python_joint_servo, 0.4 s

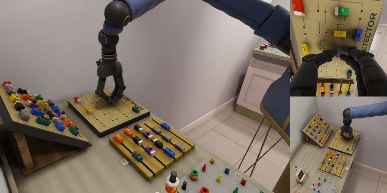R joints 116 17 -126 88 -64 26 -68, 852 -76 839, -2 -1 -100, -68 -74 2, 9, tips 0 -16 175, 15 15 177, -15 15 178. Torso joints 525. Base. Camera 666 664 1261, 4 -88 -47, -99 -8 7
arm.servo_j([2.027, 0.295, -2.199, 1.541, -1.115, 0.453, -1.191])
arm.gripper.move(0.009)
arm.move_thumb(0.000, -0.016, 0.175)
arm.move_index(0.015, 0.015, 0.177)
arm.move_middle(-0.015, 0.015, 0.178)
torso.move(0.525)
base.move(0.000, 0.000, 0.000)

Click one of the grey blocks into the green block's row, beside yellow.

arm.servo_j([2.007, 0.297, -2.201, 1.541, -1.104, 0.434, -1.188])
arm.gripper.move(0.000)
arm.move_thumb(0.000, 0.021, 0.152)
arm.move_index(0.015, -0.014, 0.163)
arm.move_middle(-0.015, -0.017, 0.161)
